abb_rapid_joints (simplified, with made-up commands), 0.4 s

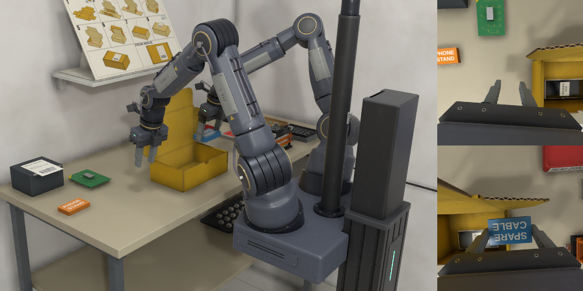R joints 1 33 20 99 -47 49 42, 522 -134 977, 26 0 -97, 3 -100 1, 88. L joints -30 32 -30 102 -8 37 3, 514 179 971, 25 -2 -97, -11 -99 -1, 40. Torso joints 530. Base. Camera -617 1252 1604, 58 -74 -35, -78 -62 2
T_ROB_R: MoveAbsJ [0.5,33.2,20.0,99.1,-46.9,49.1,42.4], v10, fine, tool0;
T_ROB_R: g_MoveTo 88.1;
T_ROB_L: MoveAbsJ [-30.2,31.7,-30.0,101.6,-7.6,37.3,2.5], v10, fine, tool0;
T_ROB_L: g_MoveTo 39.7;
Set_torso [530.0];
Set_base [0.0,0.0,0.0];

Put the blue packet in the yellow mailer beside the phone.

T_ROB_R: MoveAbsJ [-9.0,40.2,19.0,93.9,-48.7,51.5,52.7], v200, fine, tool0;
T_ROB_R: g_MoveTo 83.8;
T_ROB_L: MoveAbsJ [-30.7,31.9,-32.4,101.6,-7.1,36.5,6.9], v40, fine, tool0;
Set_base [0.0,-0.1,0.0];
